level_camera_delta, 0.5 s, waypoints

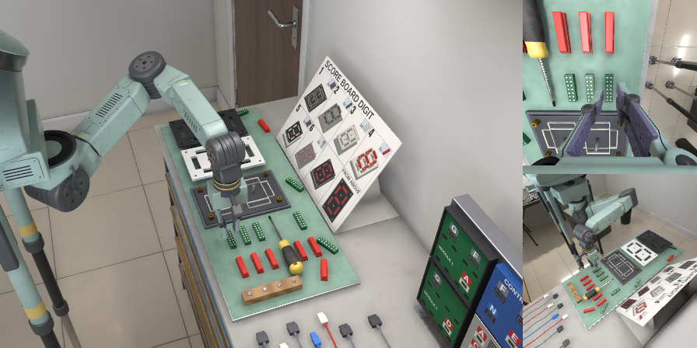R -76 1046 960, 0 100 1, -94 0 -34, 21. Base. Camera 1115, 0 67 74, 100 0 0

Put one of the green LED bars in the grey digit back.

R501532501500500500503
